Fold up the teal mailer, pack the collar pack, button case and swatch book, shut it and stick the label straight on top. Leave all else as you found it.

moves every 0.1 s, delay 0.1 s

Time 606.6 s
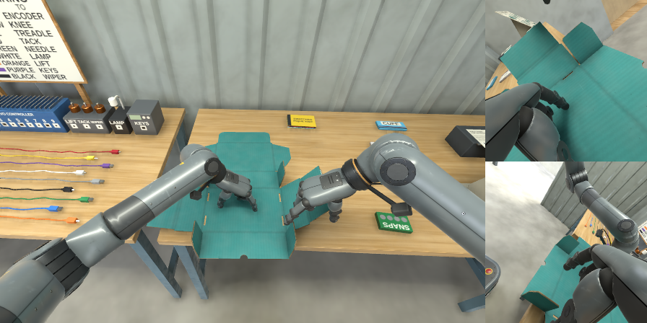C546 R537620319495600500400495501062t517492623i528597625m506544576r487540567e617588254 L497652350502600500400502501064t517510622i528401625m506456575r487460567e417602284 E500546

R485539494t499510497i499489491
R491534497t500510492i500489485
R495530499t500511487i500494491
R498527501t500510487i500497494
R499526502t500504500i500497499m500499499
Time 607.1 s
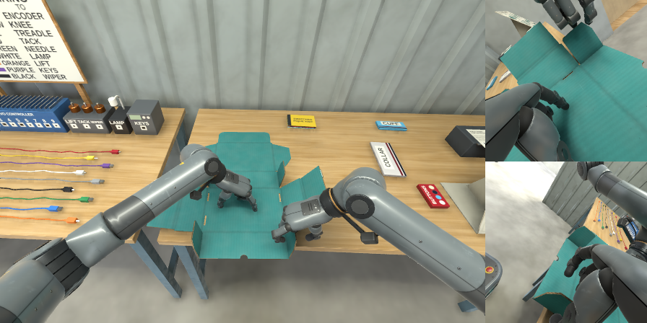C546 R531639316495600500400495501034t517511614i527579611m506544576r487540567e613595251 L497652350502600500400502501064t517510622i528401625m506456575r487460567e417602284 E500546

R499518501t500497502i500500499
R499508501t500501499i500499500
R500502501t501510495i500493498m500500498r500500498
Rt501519494i499485495m500500497r500500497
Rt500499497i500502499m500500499r500499500
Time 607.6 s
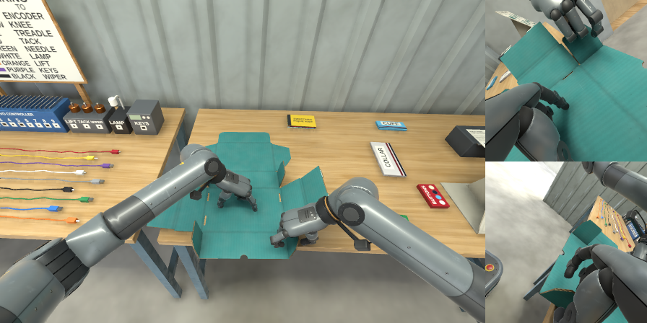C546 R531645316495600500400495501023t518519610i526573609m506544574r487541566e612597250 L497652350502600500400502501064t517510622i528401625m506456575r487460567e417602284 E500546

Rm500500502r500500502
hold
hold
hold
Rt500504499i500496500
Rt500505499i500495500
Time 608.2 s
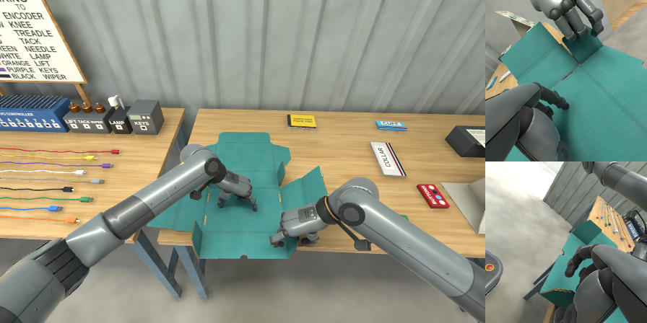C546 R531644316495600500400495501029t517515608i527577609m506544575r487540567e612597250 L497652350502600500400502501064t517510622i528401625m506456575r487460567e417602284 E500546

Ri500495500
Rt500504500i500495500
Ri500495500
Ri500495500
Rt500502500i500495500
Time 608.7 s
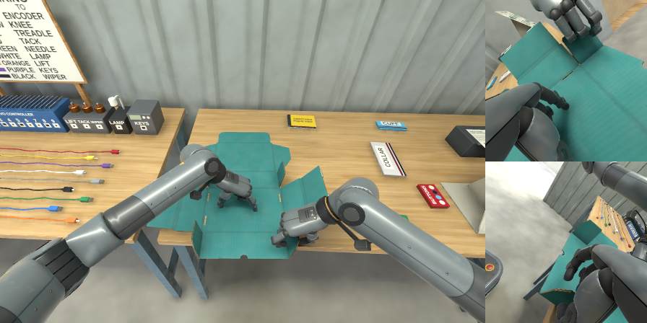C546 R531644316495600500400495501019t517521607i526569609m506544575r487541567e612597250 L497652350502600500400502501064t517510622i528401625m506456575r487460567e417602284 E500546

Rt500503500i500495500
Rt500503500i500495500
Rt500504500i500495500
Rt500504500i500495500
Rt500504500i500495500
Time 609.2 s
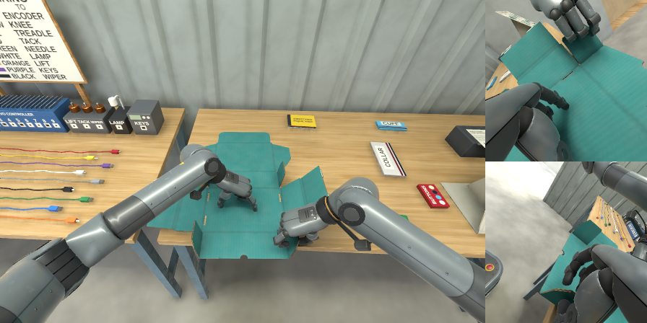C546 R531644316495600500400495501011t518526608i525562609m506544575r487541567e612597250 L497652350502600500400502501064t517510622i528401625m506456575r487460567e417602284 E500546

Rt500504500i500495500
Rt500504500i500495500
Rt500504500i500495500
Rt500498500i500495500
Rt500502499i500498499r500500499
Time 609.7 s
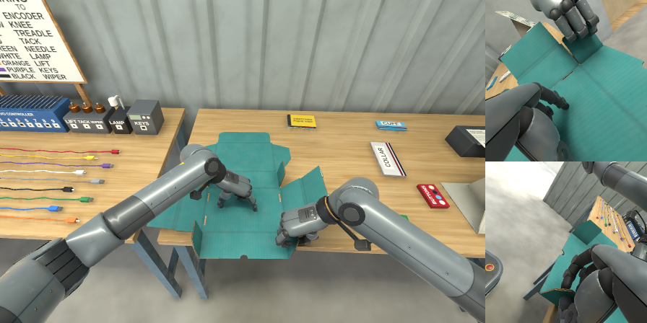C546 R531644316495600500400495501002t518531608i525554609m506544575r487541567e612597250 L497652350502600500400502501064t517510622i528401625m506456575r487460567e417602284 E500546

Rt501508496i500495495m500500497r500500497
Rt502515493i500490492
Rt502517491i499489491m500500497r500500497
Rt502516492i499491494m500500497r500500497
Rt502518491i499488493m500500497
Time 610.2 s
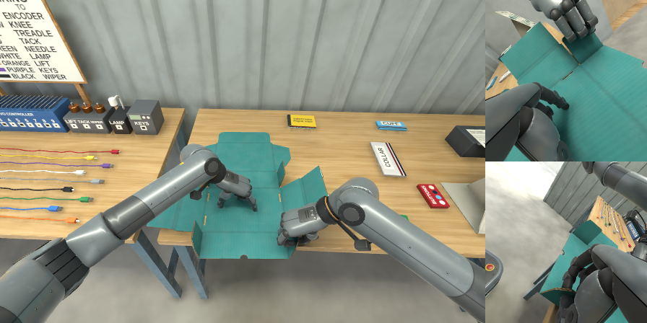C546 R531645316495600500400495501000t518533607i524549605m506544572r487541564e612597250 L497652350502600500400502501064t517510622i528401625m506456575r487460567e417602284 E500546

Rm500500497r500500497
R500501501500499500500t503518491i499487492m500500497
Rm500500497r500500497
hold
Rm500500497r500501497
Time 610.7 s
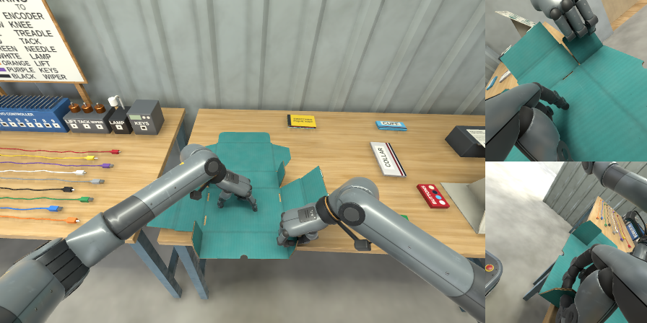C546 R531644316495600500400495501000t517533607i524549606m506544568r487541560e612597250 L497652350502600500400502501064t517510622i528401625m506456575r487460567e417602284 E500546

hold
hold
Rm500500497r500501499
hold
hold
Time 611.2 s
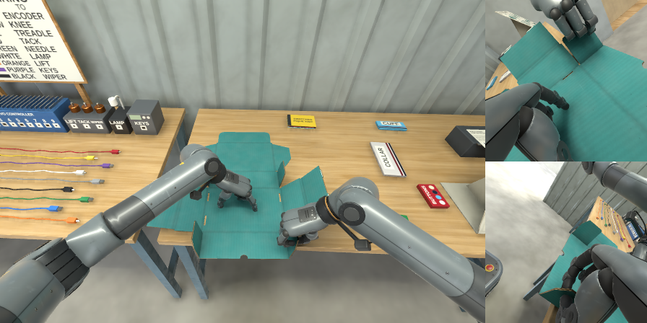C546 R531644316495600500400495500000t517533608i524549606m506545565r486543557e612597250 L497652350502600500400502501064t517510622i528401625m506456575r487460567e417602284 E500546

hold
R497497507
R493493512
R493491517500500500500
R495491519
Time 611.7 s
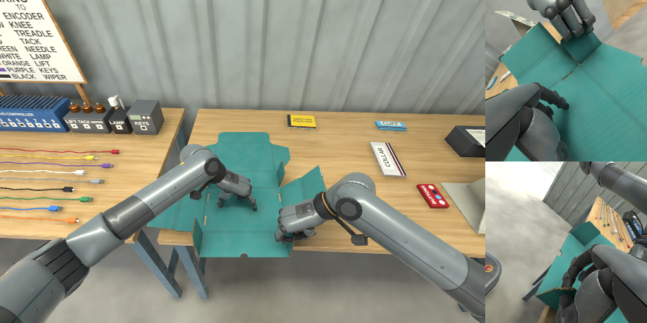C546 R529642319495600499400495501000t518533608i524549607m506545564r486543557e610597254 L496652351502600501400502501064t518510622i528401625m506456575r487460567e417602284 E500546

R497491520
R498492520t502520489i499485489
R499494521 L496510498
R499496522
R499497522
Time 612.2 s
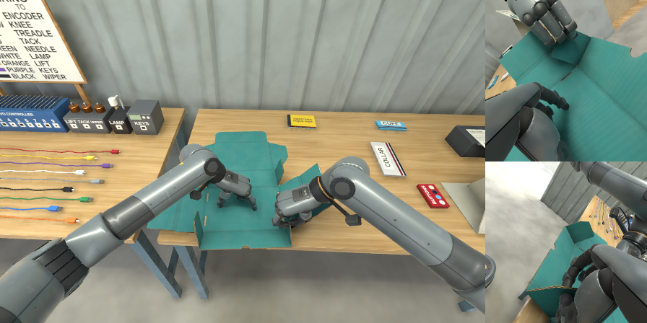C546 R528639328495600499400495501000t518534608i524549607m506545564r486543557e608597260 L496652351502600501400502500064t518510622i528402625m506456575r487460567e417602284 E500546

R500500522
R500502522
R500504522
R500507521
R500509520 L497510498
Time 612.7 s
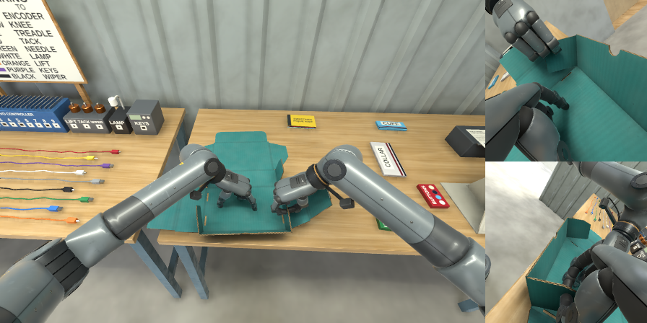C546 R528640337495600499400495501000t517535608i524549607m506545564r486543557e604597267 L496652351502600501400502500064t518510622i528402625m506456575r487460567e417602284 E500546

R500511519
R500511517
R501508512
hold
Lt499498500
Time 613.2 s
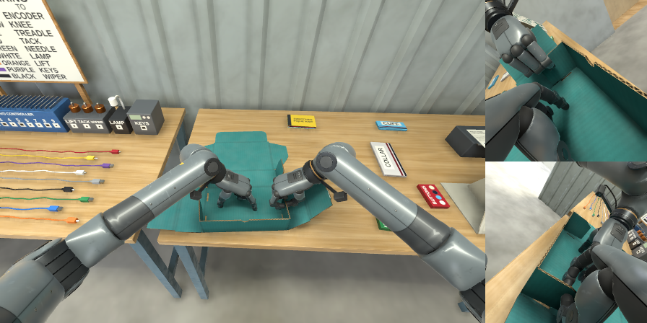C546 R528644344495600499400495501000t517535608i524549607m506545564r486543557e600598272 L497652351502600501400502500064t518510622i528402625m506456575r487460567e417602284 E500546

hold
hold
hold
Rt504519490i499484488
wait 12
Rt502510495i499491494
Rt500500499i500499500
Rt500499500i500501500
Rt500498500i500502500
Rt500498500i500502500
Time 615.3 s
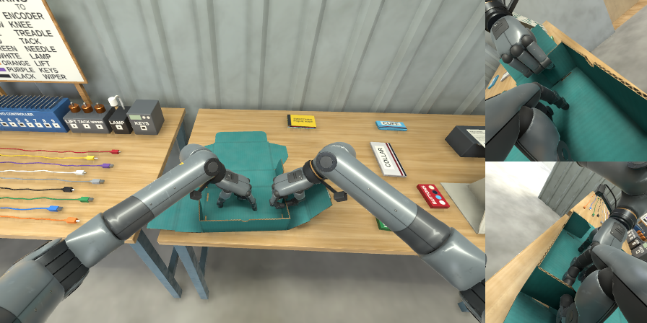C546 R529644344495600500400495501000t517533608i524549608m506545564r486543557e600598272 L496652351502600501400502500064t518510622i528402625m506456575r487460567e417602284 E500546

Rt500497500i500503500
Rt500492501i501512501m500499504r500498504
Rt500489500i501517501m500498507r500497506
Rt501487500i502519501m500498507r500498507
Rt500487502i501516500m500500506r500499505
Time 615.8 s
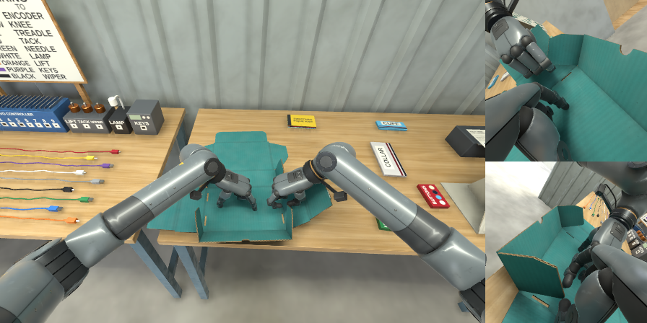C546 R528644345495600500400495500011t517525609i525561608m506544567r487541560e600598272 L496652351502600501400502500064t518510622i528402625m506456575r487460567e417602284 E500546

Rt500492500i501510500m500501504r500500504
Rt500498499m500501503
hold
Rm500500501
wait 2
Lt498498501
hold
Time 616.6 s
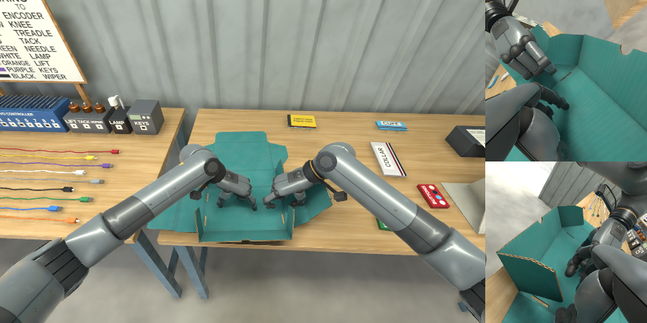C546 R528644345495600500400495500029t517515608i527577609m506544575r487540566e600598272 L496652351502600501400502500064t518510622i528402625m506456575r487460567e417602284 E500546

Lt498498500
hold
R500488501
R500466501
R500459511501500500500
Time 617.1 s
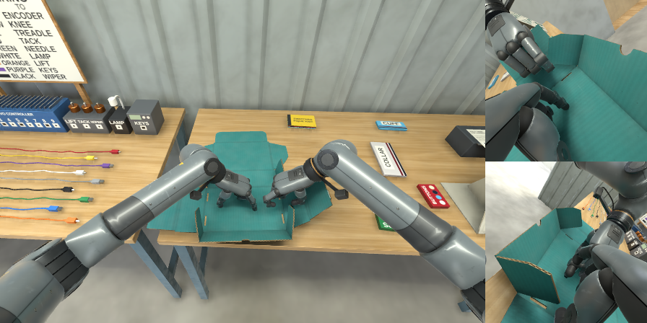C546 R528640345495600500400495500029t517515608i527577609m506544575r487540566e601598272 L496652350502600501400502500064t517510621i528402625m506456575r487460567e417602284 E500546

R501470528503499500500
R502485544505499500500
R503497551506499500500
R503503553507498500500 Lt500498501
R503504553508498500500
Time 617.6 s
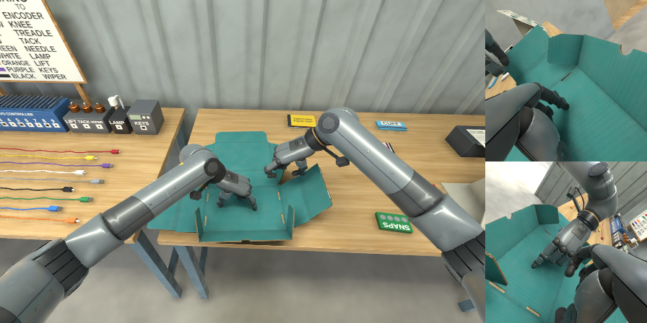C546 R529629364495600508400495498029t517515608i527577609m506544575r487540566e596592284 L496652350502600501400502500064t517510621i528402625m506456575r487460567e417602284 E500546

R503507550508499500500
R502512544507500500500 Lt500498500
R501518533505500500500
R499524518
R499527508
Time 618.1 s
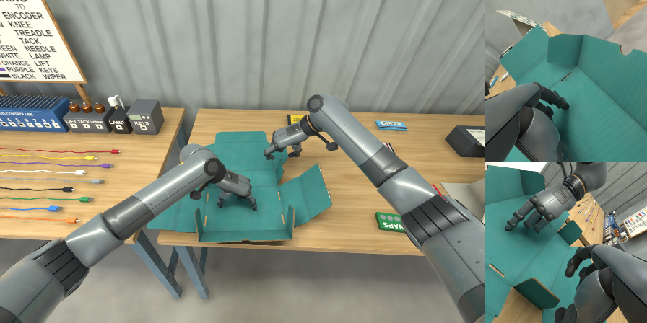C546 R530634386494598518400494496029t517515608i527577609m506544575r487540566e582587297 L496652350502600501400502500064t517510622i528402625m506456575r487460567e417602284 E500546

R499528505 L497510498
R499522504
R499511502
hold
hold
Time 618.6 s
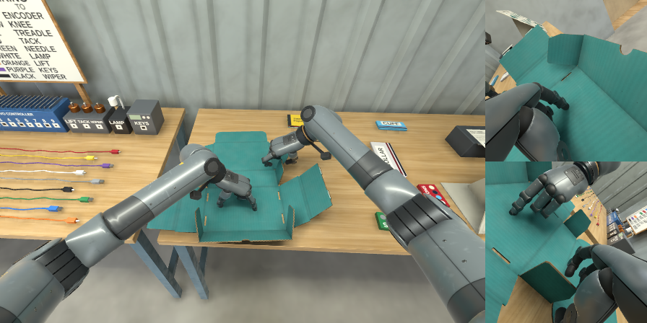C546 R530644388494598519400495496029t517515608i527577609m506544575r487540566e577588299 L496652351502600501400502500064t517510622i528402625m506456575r487460567e417602284 E500546

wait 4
Rt500501499i500499500 Lt500499501
Rt500505499i500495500
hold
Rt500505500i500495500
Ri500495500 Lt500498500
Ri500495500
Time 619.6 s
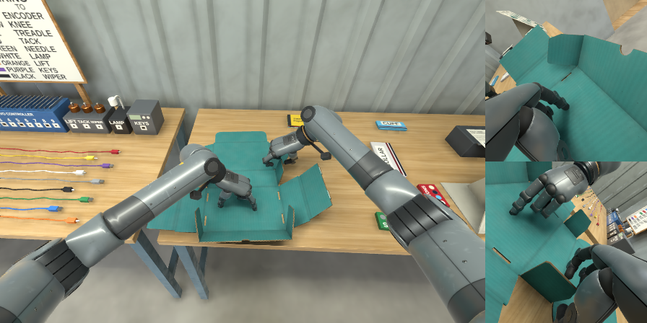C546 R530644388494598519400495496022t517520607i526572609m506544575r487540566e577588299 L497652351502600501400502501064t517509622i528402626m506456575r487460567e417602284 E500546

Rt500502500i500495500
Rt500502500i500495500
Rt500503500i500495500
Rt500504500i500495500
Rt500504500i500495500 Lt501499500
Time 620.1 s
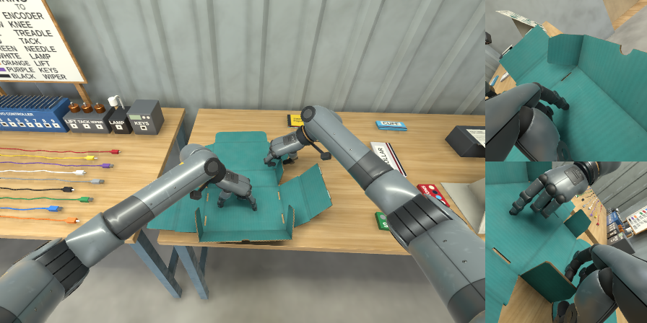C546 R530644388494598519400495496014t517524608i526564609m506544575r487540566e577588299 L496652351502600501400502501064t517509622i528402625m506456575r487460567e417602284 E500546

Rt500504500i500495500
Rt500503500i500495500
Rt500503500i500495500
Rt500504500i500495500
Rt500504500i500495500
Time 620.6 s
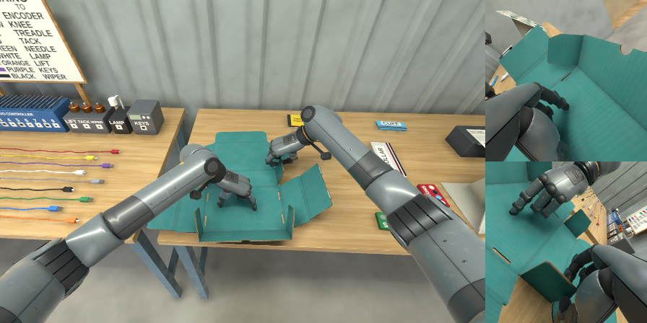C546 R530644388494598519400495496004t518530608i525556609m506544575r487540566e577588299 L496652351502600501400502501064t517510622i528402625m506456575r487460567e417602284 E500546

Rt500504500i500495500
Rt500504500
Rt500505500
Rt501504498i500496497
Rt501510494i499490492m500500497r500500498
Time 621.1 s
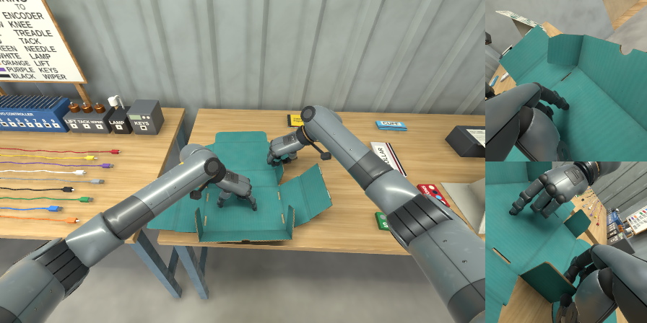C546 R530644388494598519400495496000t517534608i524551609m506544575r487540566e577588299 L496652351502600501400502501064t517510622i528402625m506456575r487460567e417602284 E500546

Rt503516490i499484487r500500497
Rm500500497
Rt503517491i499483488m500500497r500500497
Rm500500497r500500497
Ri499483487m500500497
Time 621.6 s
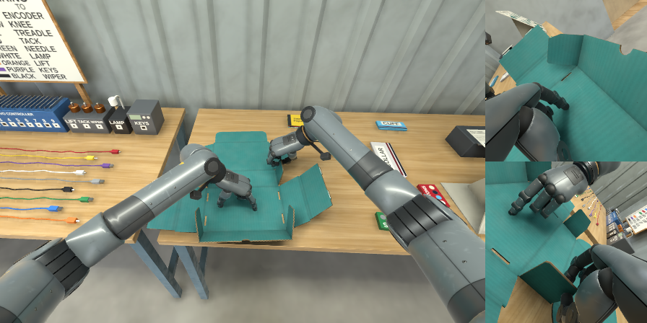C546 R530644388494598519400494497000t518536607i524551609m506544570r487541562e577588298 L497652351502600501400502501064t517510622i528402625m506456575r487460567e417602284 E500546

Rm500500497r500500497
hold
Rm500500497r500501497
R501501500
R497497496502499499500
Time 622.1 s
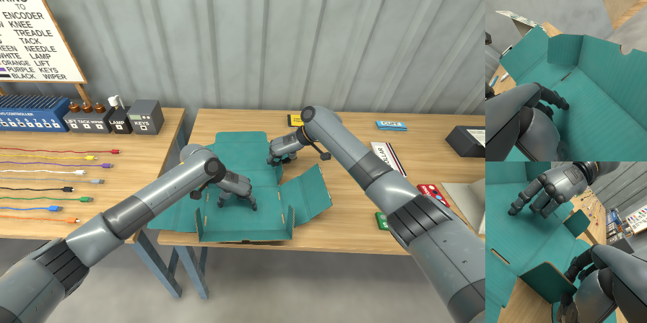C546 R530644388494598519400494497000t518536608i524551609m506544566r487541559e577588298 L497652351502600501400502501064t517510622i528402625m506456575r487460567e417602284 E500546

R493492490505499499500m500501498r500501499
R494490485506499500500
R496490481506499500500
R498491479507499500500 Lt500498500
R498493478507499500500
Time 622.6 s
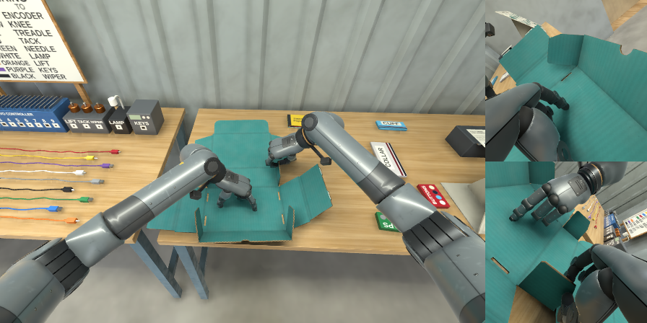C546 R528640383495596528400495497000t516536607i524551610m506545563r486542557e585593291 L496652350502600500400502501064t518510622i528402625m506456575r487460567e417602284 E500546

R497497477506498501500i499482485 L496510499
R497500477505498501500
R498503476505499500500
R498506476506499500500
R498510476506498500500
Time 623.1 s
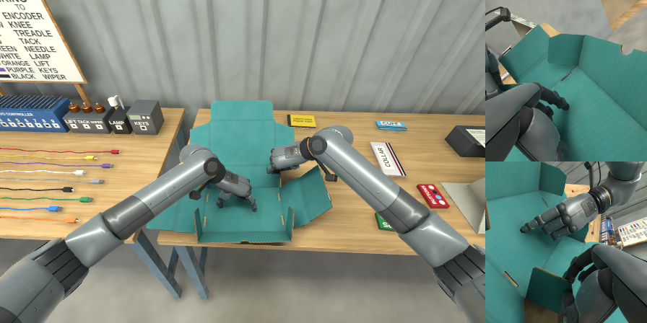C546 R528637373494591541400495496000t516536607i524551610m506545563r486542557e594598279 L496652350502600500400502502064t518510621i528402625m506456575r487460567e417602284 E500546

R498514477505498500500
R498517478505498500500
R498518481505499500500
R498515488
R497511496500498499500
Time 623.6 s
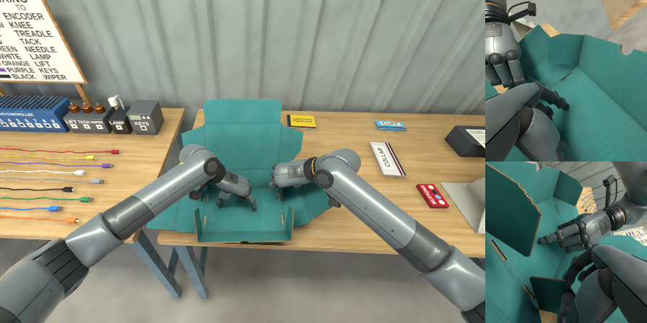C546 R528640362493585553400495495000t517535606i524551610m506545563r486542557e600603265 L496652350502600500400502501064t517510621i528402625m506456575r487460567e417602284 E500546

R497507500499498499500
hold
hold
Rt504517493i499482484
hold
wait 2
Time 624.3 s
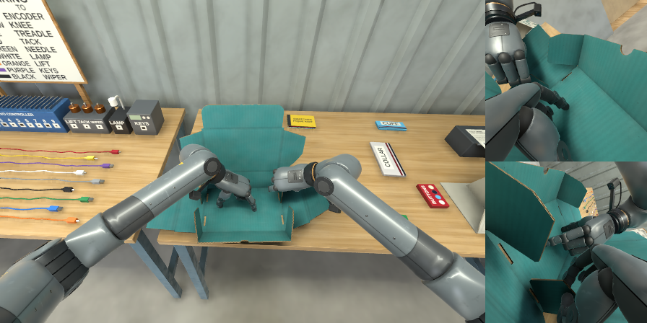C546 R528641361493584554400495495000t517535607i524550610m506545563r486542557e600603264 L496652350502600500400502501064t517510621i528402625m506456575r487460567e417602284 E500546

hold
R498506501 L497510501
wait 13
L497506500
L495488499500499502500
L492466497500498502500t500500501
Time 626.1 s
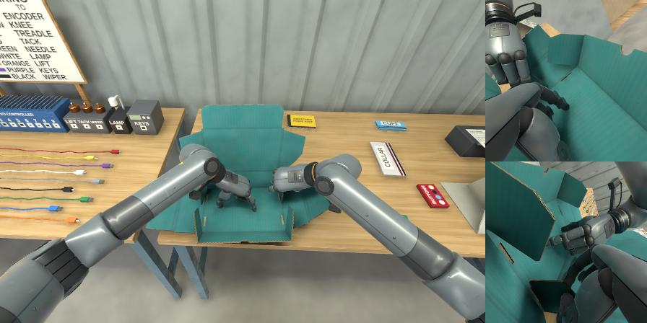C546 R528642361493584553400495495000t517535607i524549608m506545563r486542557e600603263 L495650349501600500400501501060t518508622i528408626m506456575r487460567e415601283 E500546

L489451495500497500500t500504501i501495500
L487450491500497497500i501487498
L482454485500497493500t499503500i501488497
L476459480500498490500i501493498
L470466476500498488500
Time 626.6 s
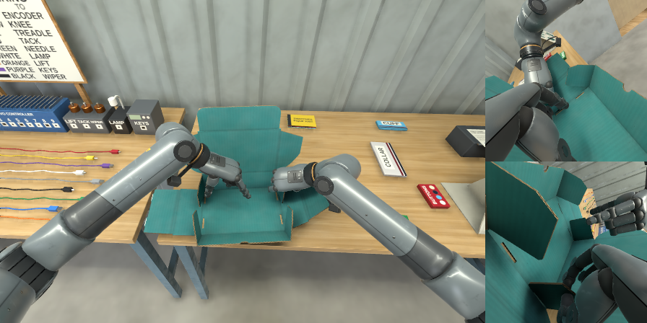C546 R528642360493585553400495494000t517535607i524549608m506545563r486542557e600603264 L489627344508600501400508496069t517513622i529398625m506456575r487460567e406598280 E500546

L465474472500498488500
L461486469499498488500
L459496468499498488500
L458501467500498489500
L460502469500498490500
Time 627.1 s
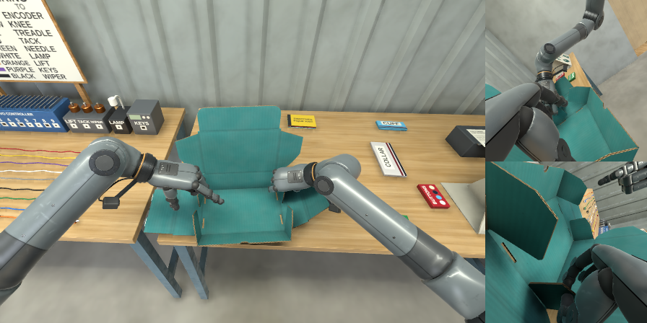C546 R528642361493585553400495494000t517535607i524549608m506545563r486542557e601603264 L470617328530595503405530491071t517513622i529395624m506456575r487460567e391598256 E500546

L475502481500499493500
L491502494
L499501500
hold
hold
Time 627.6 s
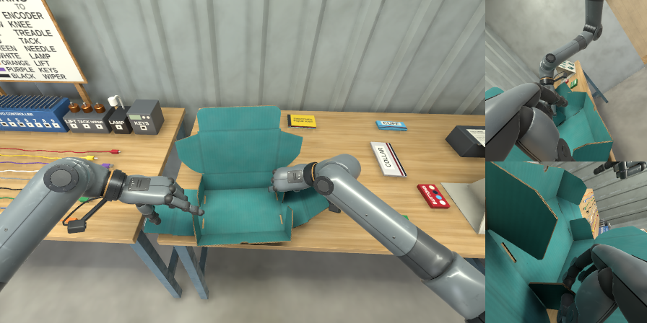C546 R528642360493585553400495494000t517535607i524549608m506545563r486542557e600603264 L461618321537593505408538490071t517513622i529395624m506456575r487460567e387598240 E500546

hold
hold
Lt501500500i500499500
Lt521487503i501493497m500500508r500500502
Lt551458496i502483492m500486534r500499519
Lt558429478i504469479m500441549r498470548
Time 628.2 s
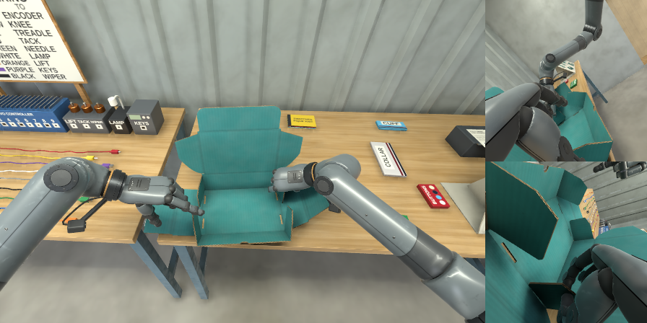C546 R528642360493585553400495494000t517535607i524549608m506545563r486542557e600603264 L461618321537593504408538490065t530506624i529392623m506457581r487460569e387598240 E500546

Lt533413458i503471478m500399520r493418542
Lt495425457m500412493r491401508
Lt479454473r493429480
Lt482481490i501495494m500487490r497472480
Lt491494497m500493493r499492492
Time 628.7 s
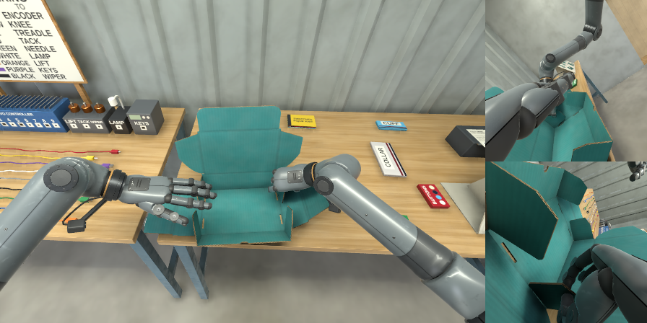C546 R528642360493585553400495494000t517535607i524549608m506545563r486542557e601603264 L461618321537593504408538490027t566402576i533363603m506353607r479360602e387598240 E500546

L500505498500499500500t494496499
L501522488500497498500i500496496
L501538477500495495500
L501544472501494494500i500499499
R499504500 L501544473501494495500i500499498
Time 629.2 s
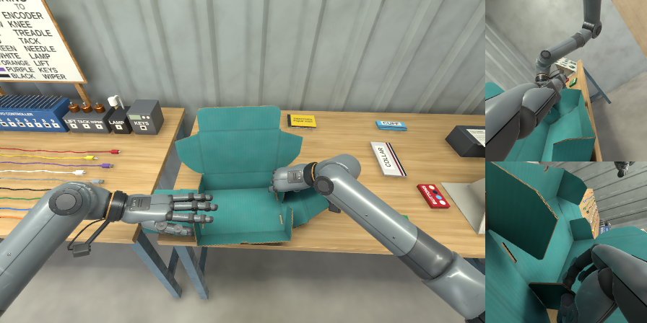C546 R528642360493585553400495494000t517535607i524549608m506545563r486542557e601603264 L461629314542591507411542485027t558397574i533359599m506348602r478356597e389600231 E500546

L501541481501494496500
L501535492501495498500i500499499
L501528505500496499500i500497495
L500519516500496500500
R500504500 L500510522500495500500
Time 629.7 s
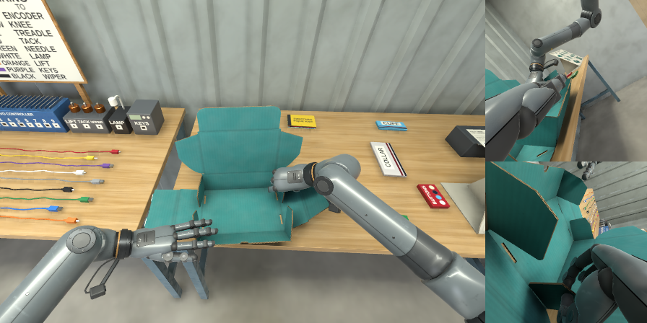C546 R528642361493585553400495494000t517535607i524549608m506545563r486542557e600603264 L462647310546588512415547477027t558397574i533360600m506348602r478356597e396604217 E500546

L501504525500494500500i500500499
L501501526500494500500
L500501526500494500500i500500499
L501501526500495500500i501496495
L501501526500495500500
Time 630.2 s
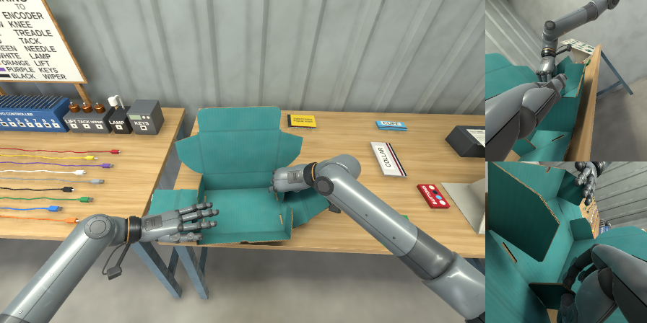C546 R528642360493585553400495494000t517535607i524549608m506545563r486542557e601603264 L463650323544588517418547468026t558397574i533362603m506348602r478356597e398608225 E500546

L501501526500494500500
L501502525500494500500i501496495
L501504524500495501500t499499500
Rt505517492 L500506523499495501500
L500509520496496500500i500500499
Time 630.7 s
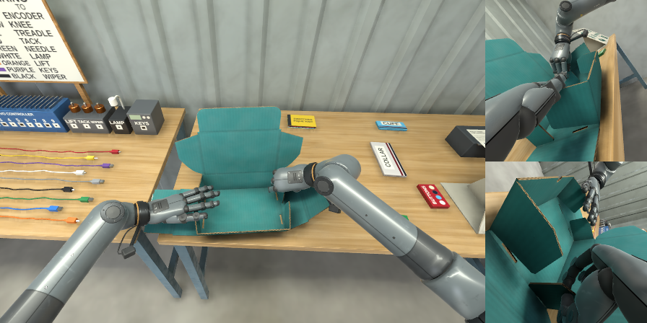C546 R528642361493585553400495494000t517535607i524549608m506545563r486542557e601603264 L463650337542588520421547460027t559397574i533360600m506348602r478356597e401611234 E500546

L500510515494497500500
L500511511493499500500i500500499
L499511508493499500500i501496495
L499508504
L499507501498500501500r500501501
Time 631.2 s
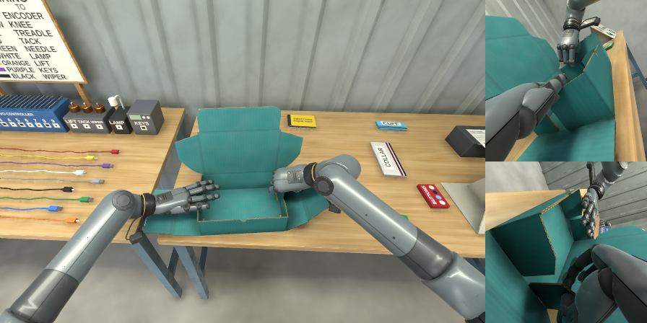C546 R528642361493585553400495494000t517535607i524549608m506545563r486542557e600603264 L463653343543590513423543453026t559397574i533361602m506348602r478354595e403612243 E500546

R499503501
Lt498500501r500502502
Lr501506507
hold
Lt500500501
